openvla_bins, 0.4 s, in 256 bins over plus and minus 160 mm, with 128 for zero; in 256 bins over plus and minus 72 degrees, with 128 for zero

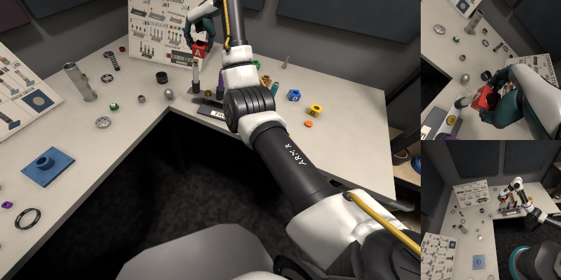R -34 -305 567, -4 52 85, -92 -34 16, 37, tips 14 19 124, 24 71 125, 6 71 125, -10 43 56, -22 42 51. Base. Head -18 48. Camera 542, 3 -58 -81

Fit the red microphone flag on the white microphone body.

117 133 145 123 127 126 58 128 128 128 128 128 128 128 128 128 128 128 128 128 128 128 128 128 128 128 128
